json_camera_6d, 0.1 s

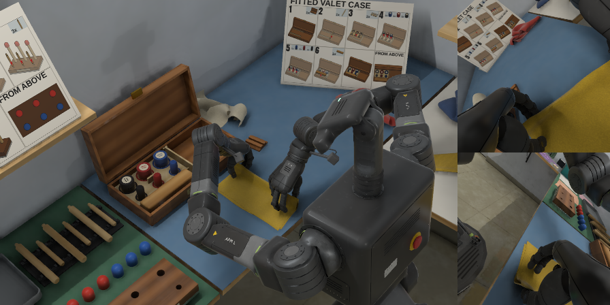R 171 144 1966, 5 72 69, -69 53 -50, 32, tips 15 23 124, 24 70 125, 6 71 125, -10 40 66, -22 39 60. L 33 53 2071, 4 72 69, -69 52 -50, 33, tips 15 -23 125, 24 -71 125, 6 -71 125, -10 -40 66, -22 -39 60. Base. Camera 1496, -5 -72 -69
{"right": {"position": [0.171, 0.144, 1.966], "rotation": [0.720, 0.453, -0.526, -0.692, 0.525, -0.495], "gripper": 0.032, "thumb": [0.015, 0.023, 0.124], "index": [0.024, 0.070, 0.125], "middle": [0.006, 0.071, 0.125], "ring": [-0.010, 0.040, 0.066], "little": [-0.022, 0.039, 0.060]}, "left": {"position": [0.033, 0.053, 2.071], "rotation": [0.721, 0.459, -0.520, -0.692, 0.518, -0.503], "gripper": 0.033, "thumb": [0.015, -0.023, 0.125], "index": [0.024, -0.071, 0.125], "middle": [0.006, -0.071, 0.125], "ring": [-0.010, -0.040, 0.066], "little": [-0.022, -0.039, 0.060]}, "base": [0.000, 0.000, 0.000]}

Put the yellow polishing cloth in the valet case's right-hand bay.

{"right": {"position": [0.171, 0.143, 1.965], "rotation": [0.720, 0.453, -0.526, -0.692, 0.525, -0.495], "gripper": 0.032, "thumb": [0.015, 0.023, 0.125], "index": [0.024, 0.070, 0.125], "middle": [0.006, 0.071, 0.125], "ring": [-0.010, 0.040, 0.066], "little": [-0.021, 0.039, 0.060]}, "left": {"position": [0.033, 0.050, 2.070], "rotation": [0.721, 0.459, -0.519, -0.692, 0.519, -0.502], "gripper": 0.033, "thumb": [0.015, -0.023, 0.125], "index": [0.023, -0.071, 0.125], "middle": [0.006, -0.071, 0.125], "ring": [-0.010, -0.040, 0.066], "little": [-0.022, -0.039, 0.060]}, "base": [0.000, 0.000, 0.000]}
